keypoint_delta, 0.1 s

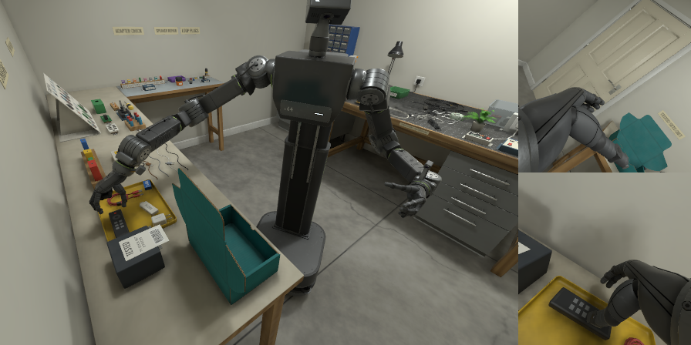R -445 538 559, 1 98 -21, -81 -12 -57, 51, tips 13 7 105, 20 71 106, 5 71 105, -9 34 56, -18 33 50. L 426 434 539, -99 -11 -6, -5 -4 100, 81, tips 13 10 103, 18 -89 104, 3 -89 105, -11 -90 102, -24 -88 86. Base. Camera 627, 3 57 82, 100 -4 0

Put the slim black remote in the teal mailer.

R500532501t500500500i500500500m500500500r500500500l500500500 L500500500500500500500500500 B500500500
